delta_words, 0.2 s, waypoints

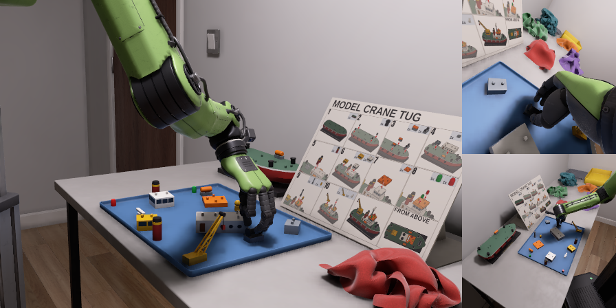R 56 356 969, 1 100 -2, 59 -2 -81, 26, tips 15 26 124, 24 67 125, 6 68 125, -10 40 66. Base. Camera 397, 1 22 98, 100 -2 0

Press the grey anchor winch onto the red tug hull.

R down 12 tipaway 0t500501500i500500500m500500500r500500499
